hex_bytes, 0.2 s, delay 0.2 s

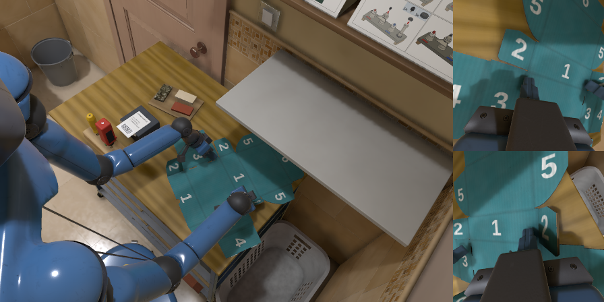R 156 1221 548, 23 85 47, 51 31 -80, 0. L 24 1212 722, 52 85 -1, 50 -31 -81, 0. Base. Camera 1241, 6 85 53, 100 -7 0

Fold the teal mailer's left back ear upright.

80682C7F380A8017E7FE97BA81F84C81F8197D3FE9800800800
